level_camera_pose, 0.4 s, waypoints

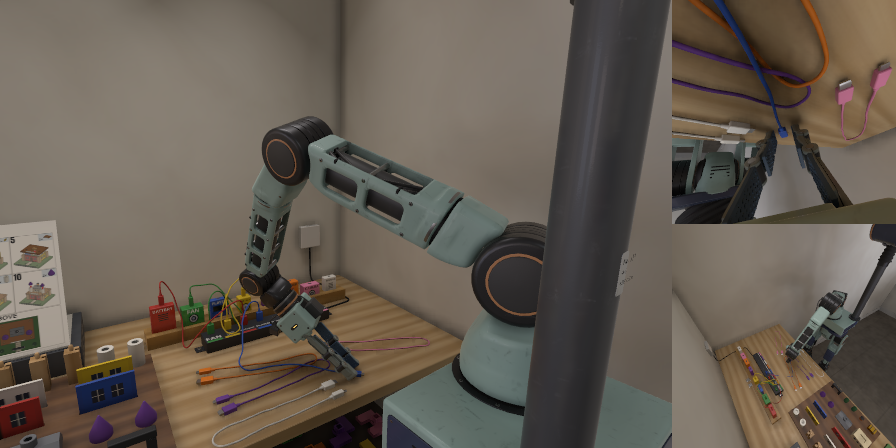R 26 494 769, 70 71 -12, 17 0 99, 28. Camera 518, 0 22 98, 100 0 0
R507624442570571488517500599028

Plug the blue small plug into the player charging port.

R507624442569571488517500599000
